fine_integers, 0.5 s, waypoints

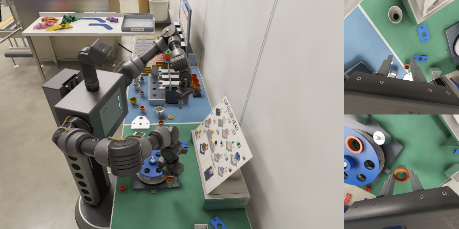R 494 -180 940, 1 0 -100, 95 -30 1, 38. L 439 298 1018, 0 0 -100, -43 -90 0, 48. Base. Camera 648 -809 1869, -19 75 -64, 96 27 3
49388,-18017,94008,25317,18550,120,3818,43941,29825,101760,-30644,6878,-51,4801,0,0,0

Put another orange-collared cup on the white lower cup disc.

38974,-3266,98296,22921,21429,-28,2822,43986,29885,101721,-30648,6874,-76,4801,3,-1,-1
